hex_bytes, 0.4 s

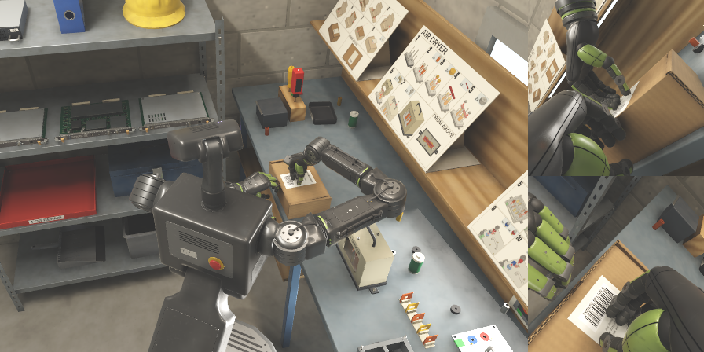R 169 1183 1296, 4 100 -7, -41 8 91, 17, tips 15 31 124, 21 63 126, 4 62 126, -13 63 122, -27 65 109. L 77 1221 1262, 50 75 44, -69 65 -33, 22, tips 15 -28 124, 21 -65 125, 4 -65 125, -12 -66 122, -27 -68 110. Base. Camera 2121, 3 67 74, 100 -4 0

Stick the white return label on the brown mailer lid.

9848368027FB80A809CD18008008008008008008008008008008008008008008007FE8037FC800800800C55800800800800800800800800800800800800800800800800800800
